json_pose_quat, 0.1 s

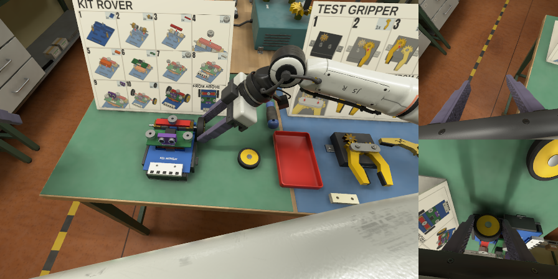R 460 -65 46, 17 59 -79, -96 27 0, 59. L 517 427 112, 56 13 -82, 24 -97 0, 78. Base. Head -11 56. Camera 140 -14 471, 55 -11 -83, -20 -98 0
{"right": {"position": [0.460, -0.065, 0.046], "rotation": [0.259, -0.570, 0.755, 0.194], "gripper": 0.059}, "left": {"position": [0.517, 0.427, 0.112], "rotation": [0.034, -0.947, -0.116, -0.299], "gripper": 0.078}, "base": [0.000, 0.000, 0.000], "head": [-0.200, 0.977]}

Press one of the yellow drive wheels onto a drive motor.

{"right": {"position": [0.460, -0.065, 0.047], "rotation": [0.259, -0.570, 0.755, 0.195], "gripper": 0.049}}
